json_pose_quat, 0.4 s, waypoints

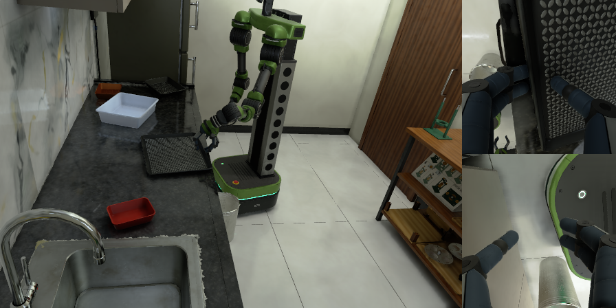R 260 -150 426, 0 0 -100, -96 26 0, 50, tips 0 -34 145, 12 33 147, -12 33 146. L 631 621 881, 23 -9 -97, 93 -28 25, 25, tips 0 23 145, 12 -18 145, -12 -20 145. Base. Camera 1167 1980 1709, -40 -77 -50, -91 40 11
{"right": {"position": [0.260, -0.150, 0.426], "rotation": [0.002, -0.607, 0.795, 0.000], "gripper": 0.050, "thumb": [0.000, -0.034, 0.145], "index": [0.012, 0.033, 0.147], "middle": [-0.012, 0.033, 0.146]}, "left": {"position": [0.631, 0.621, 0.881], "rotation": [0.104, 0.797, 0.591, 0.068], "gripper": 0.025, "thumb": [0.000, 0.023, 0.145], "index": [0.012, -0.018, 0.145], "middle": [-0.012, -0.020, 0.145]}, "base": [0.000, 0.000, 0.000]}

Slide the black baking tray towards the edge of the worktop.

{"right": {"index": [0.012, 0.033, 0.146]}, "left": {"position": [0.631, 0.622, 0.899], "rotation": [0.104, 0.796, 0.592, 0.067], "gripper": 0.033, "thumb": [0.000, 0.022, 0.146], "index": [0.012, -0.029, 0.146], "middle": [-0.012, -0.028, 0.147]}}
